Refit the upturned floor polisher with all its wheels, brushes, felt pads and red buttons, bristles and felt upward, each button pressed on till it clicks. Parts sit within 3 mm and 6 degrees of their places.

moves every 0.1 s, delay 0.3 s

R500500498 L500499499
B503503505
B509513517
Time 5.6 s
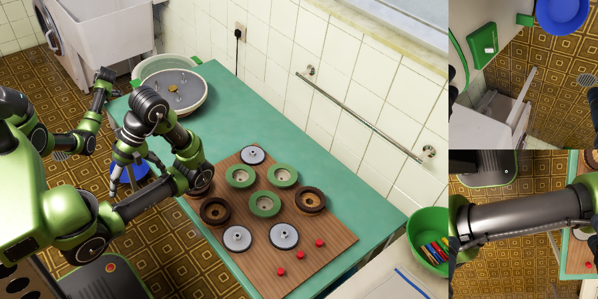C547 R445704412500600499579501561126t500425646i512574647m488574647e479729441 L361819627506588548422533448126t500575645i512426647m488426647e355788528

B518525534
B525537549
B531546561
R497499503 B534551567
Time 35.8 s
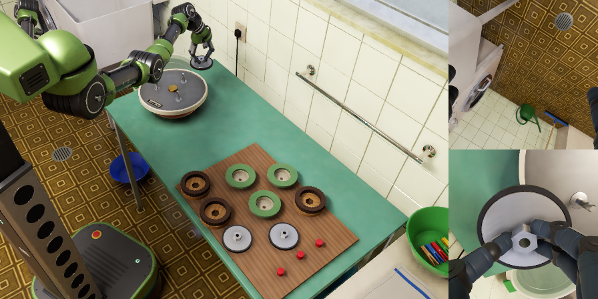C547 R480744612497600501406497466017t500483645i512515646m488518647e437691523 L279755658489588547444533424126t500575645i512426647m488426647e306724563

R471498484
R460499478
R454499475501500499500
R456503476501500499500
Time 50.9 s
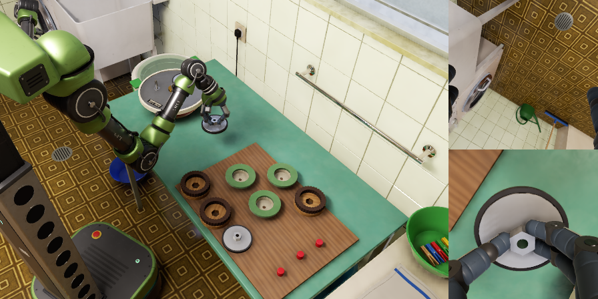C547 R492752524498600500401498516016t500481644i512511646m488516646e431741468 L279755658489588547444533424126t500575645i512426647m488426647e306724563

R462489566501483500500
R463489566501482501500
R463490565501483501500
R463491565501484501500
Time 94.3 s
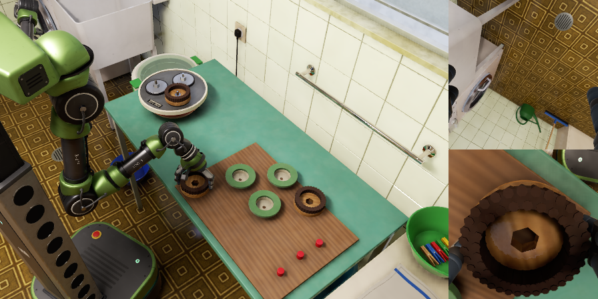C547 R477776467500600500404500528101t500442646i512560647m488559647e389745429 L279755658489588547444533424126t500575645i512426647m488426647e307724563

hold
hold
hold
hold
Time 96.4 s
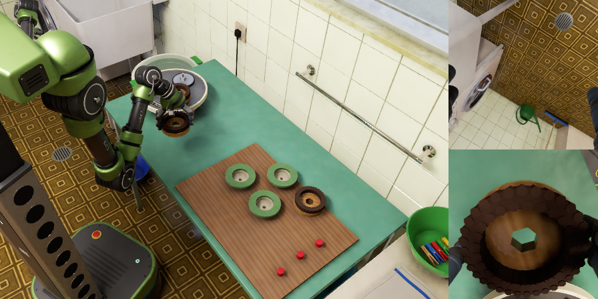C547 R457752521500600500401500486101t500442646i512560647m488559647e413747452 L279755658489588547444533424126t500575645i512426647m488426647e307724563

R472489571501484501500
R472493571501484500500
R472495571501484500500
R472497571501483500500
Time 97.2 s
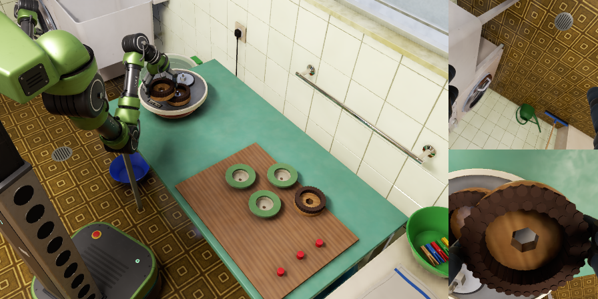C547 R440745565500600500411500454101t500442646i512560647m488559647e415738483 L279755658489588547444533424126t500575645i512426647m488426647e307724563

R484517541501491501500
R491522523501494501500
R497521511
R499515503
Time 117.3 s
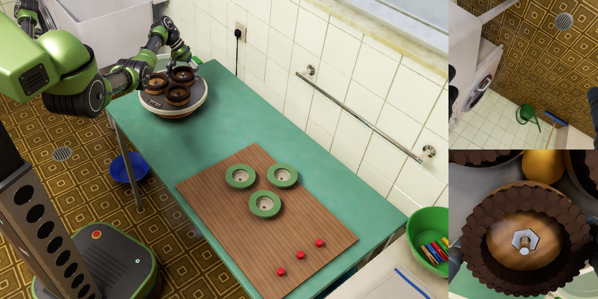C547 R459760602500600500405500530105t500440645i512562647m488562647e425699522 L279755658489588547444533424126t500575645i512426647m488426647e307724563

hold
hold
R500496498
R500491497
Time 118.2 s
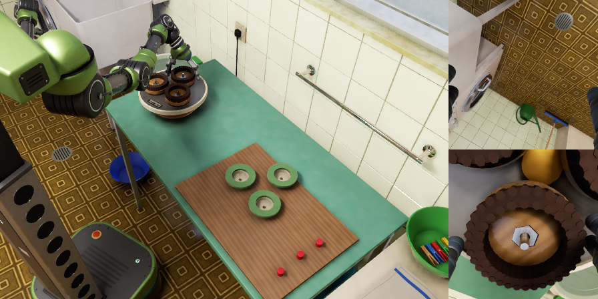C547 R459756602500600500405500530123t500430645i512569647m488569647e425699522 L279755658489588547444533424126t500575645i512426647m488426647e307724563

R530490435500495501500
R532496429500495500500
R533498427500495500500
R533499427499495500500
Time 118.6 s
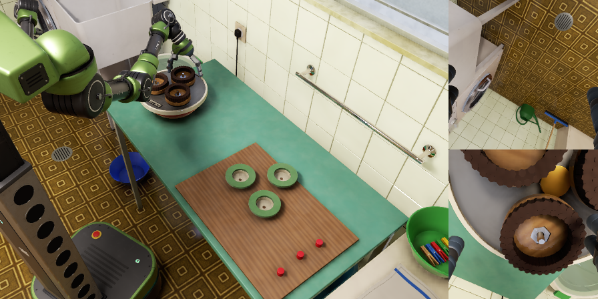C547 R463747593500600500404500528123t500430645i512570647m488570647e426707517 L278755658489588547444533424126t500575645i512426647m488426647e307724563

R533499428499496500500
R533501428499497500500
R533504428499497500500
R533507428
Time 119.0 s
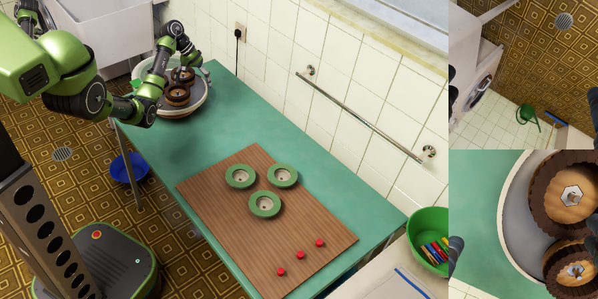C547 R473747571500600500403500523123t500430645i512570647m488570647e429723501 L279755658489588547444533424126t500575645i512426647m488426647e306724563

R533511429500499500500
R533514430500501500500
R533516430
R533518431
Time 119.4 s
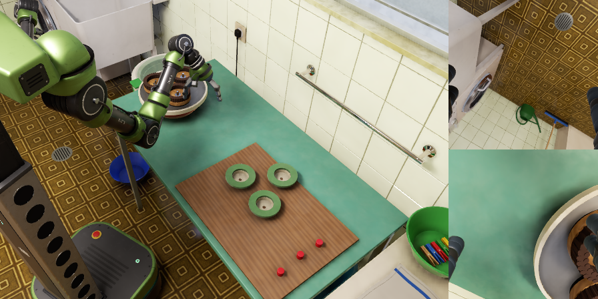C547 R483748550500600500402500520123t500430645i512570647m488570647e432733487 L279755658489588547444533424126t500575645i512426647m488426647e306724563

R532518430499502499500
R532519431499503499500
R532519430500504499500
R532519431500505500500
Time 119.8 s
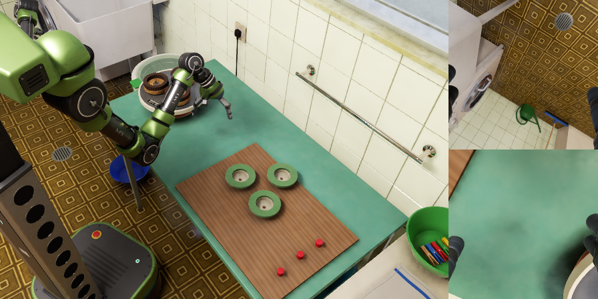C547 R493753529499600500402499520123t500430645i512570647m488570647e432739474 L279755658489588547444533424126t500575645i512426647m488426647e306724563

R532519431500506500500
R532519431500506500500
R532519431499507500500
R531518433499506499500
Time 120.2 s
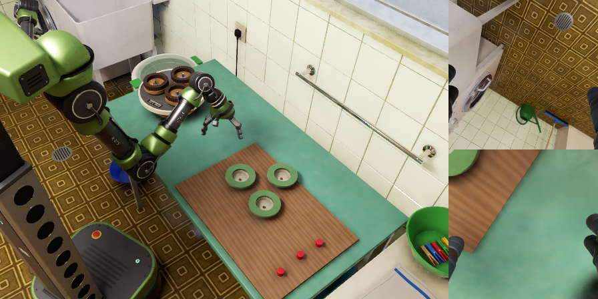C547 R503759508500600500403500524123t500430645i512570647m488570647e430743462 L279755658489588547444533424126t500575645i512426647m488426647e306724563

R529516437499506499500
R524514447500505499500
R518511460
R512507474
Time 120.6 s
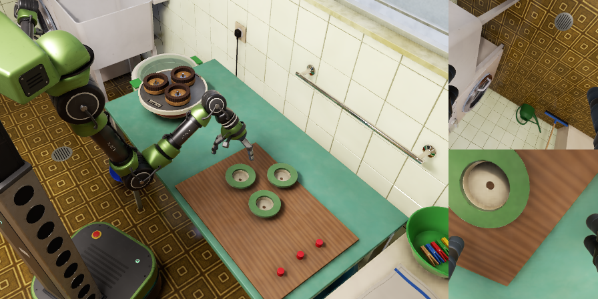C547 R513764488500600500405500531123t500430645i512570647m488570647e429745454 L279755658489588547444533424126t500575645i512426647m488426647e306724563

R506504486500501500500
hold
hold
hold
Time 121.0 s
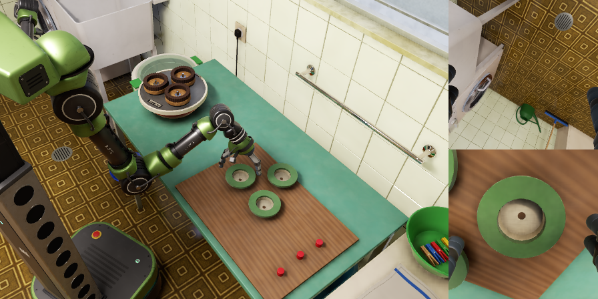C547 R518768476500600500406500534123t500430645i512570647m488570647e429746450 L279755658489588547444533424126t500575645i512426647m488426647e306724563

hold
R500499499
hold
R500499500
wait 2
R500505500
R500510501t500501500i500498500m500498500
R500519501t500505502i500497501m500497501
R500525501t500504500i500497500m500498500
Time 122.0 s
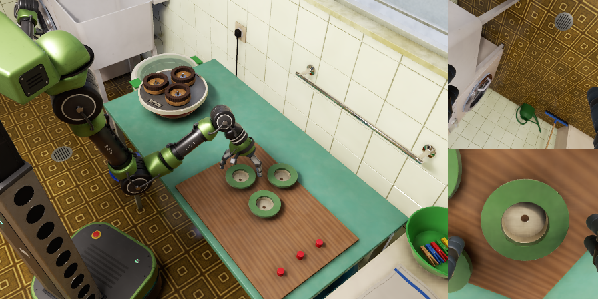C547 R518768475500600500406500535123t500430645i512570647m488570647e429746449 L279755658489588547444533424126t500575645i512426647m488426647e307724563

R500525500t500505500i500496500m500496500
R500520499
R500513499t500504499i500497499m500497499
Rt500504500i500497500m500497500
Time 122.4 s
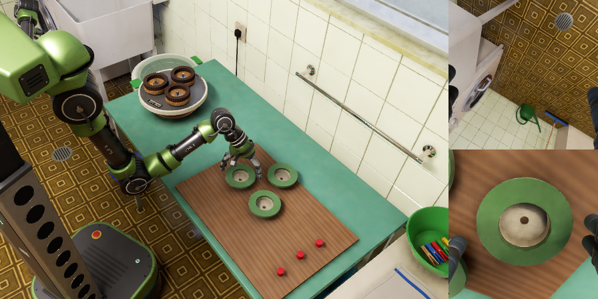C547 R519772476500600500406500535118t500433646i512567647m488568647e428746449 L279755658489588547444533424126t500575645i512426647m488426647e306724563

Rt500505500i500496500m500496500
Rt500503500i500495500m500496500
Rt500501500i500499500m500496500
Rt500504501i500498501m500499500
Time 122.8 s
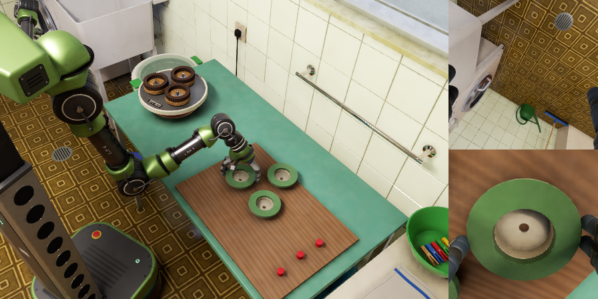C547 R518778476500600500406500535109t500438645i512563647m488563647e426746448 L279755658489588547444533424126t500575645i512426647m488426647e306724563

Rt500512502i500493502m500495501
Rt500519502i500487502m500490502
Rt500520501i500484502m500486502
R500499499i500483502m500485502
R500495499
R500489499t500517501
R500478499
R500470499
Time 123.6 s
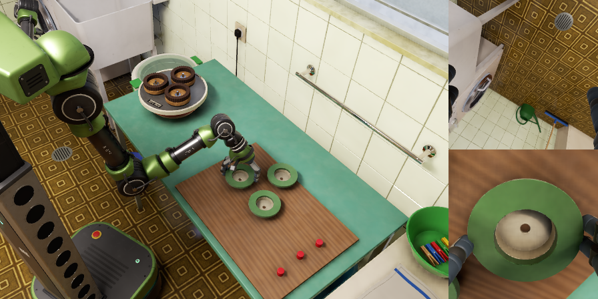C547 R518778476500600500406500535103t500442646i512563647m488561647e426746448 L279755658489588547444533424126t500575645i512426647m488426647e307724563

R500469499
R500474499
R499483499
hold
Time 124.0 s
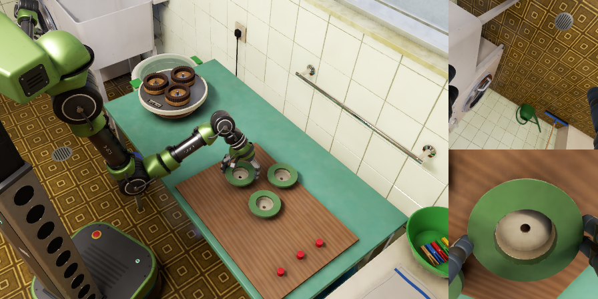C547 R519773476500600500406500535103t500442646i512563647m488561647e428746449 L279755658489588547444533424126t500575645i512426647m488426647e307724563

R500496499
hold
hold
hold
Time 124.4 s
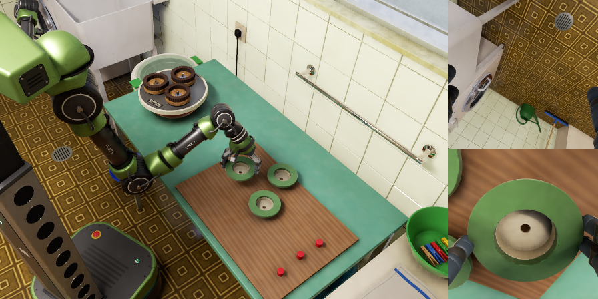C547 R518766476500600500406500535103t500442646i512563647m488561647e430745450 L279755658489588547444533424126t500575645i512426647m488426647e306724563

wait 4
R496498503500499500500
R492496509500497500500
R483492520500494500500
R475488531500490500500
R466484542500487500500
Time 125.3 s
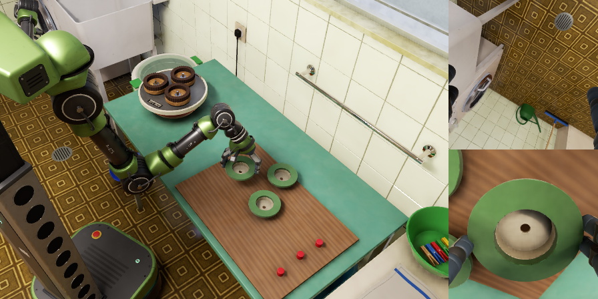C547 R518766476500600500406500535103t500442646i512563647m488561647e430745450 L279755658489588547444533424126t500575645i512426647m488426647e306724563

R460481550500484500500
R456479554500483500500
R455479556500483500500
R454479557501482501500
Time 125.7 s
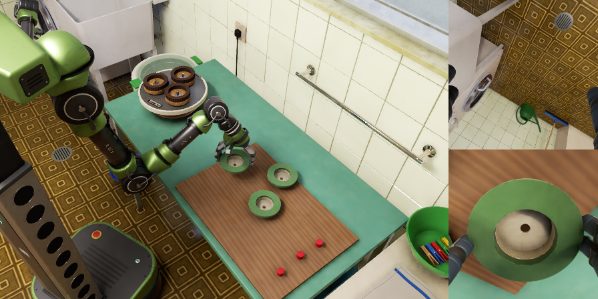C547 R512763484500600500404500527103t500442646i512563647m488561647e428746451 L279755658489588547444533424126t500575645i512426647m488426647e306724563

R455478557501482501500
R455478557501482501500
R455478557500482501500
R454478557500482501500
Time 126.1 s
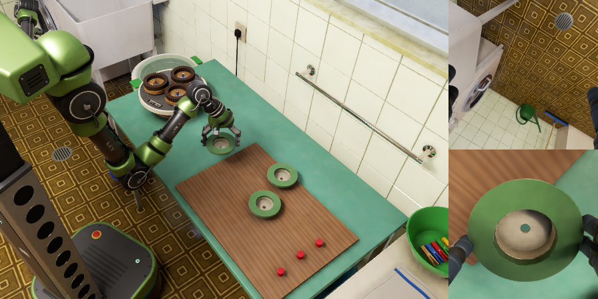C547 R499757501501600499400501509103t500442646i512563647m488561647e425746455 L279755658489588547444533424126t500575645i512426647m488426647e307724563

R454478557500482501500
R455479556501481500500
R455481555501480500500
R455484556501481501500
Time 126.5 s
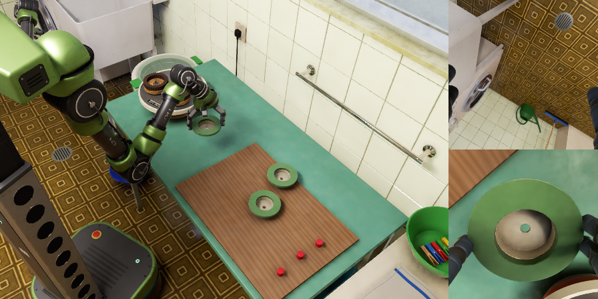C547 R485751519500600499401500490103t500442646i512563647m488561647e425745461 L279755658489588547444533424126t500575645i512426647m488426647e306724563

R454487557501483501500
R454491558501483501500
R453494558501483500500
R453496559501483500500
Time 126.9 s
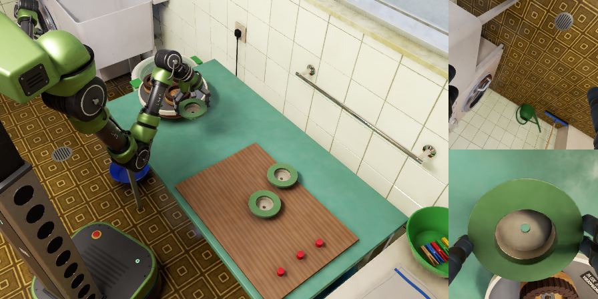C547 R473746534501600499404500473103t500442646i512563647m488561647e424742471 L279755658489588547444533424126t500575645i512426647m488426647e307724563

R453498559500482500500
R453499559500482501500
R453499558500481501500
R453499559501481501500
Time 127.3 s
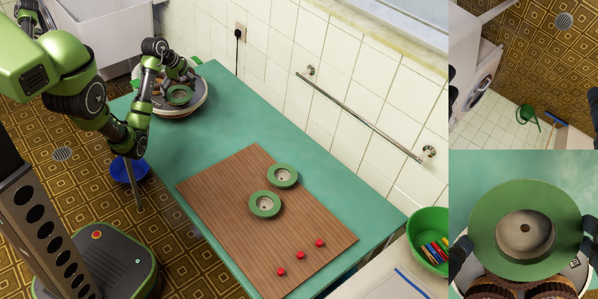C547 R458743555500600499411500454103t500442646i512563647m488561647e421739481 L279755658489588547444533424126t500575645i512426647m488426647e307724563

R454499557501482500500
R458502552501483500500
R464505544501486500500
R476510530501490500500
